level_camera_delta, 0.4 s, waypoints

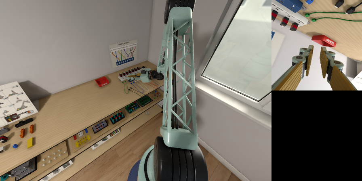R -67 609 868, -85 37 37, -31 20 -93, 20. Base. Camera 752, 0 68 73, 100 0 0

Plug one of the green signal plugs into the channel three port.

R480526538488552513500 B500500500
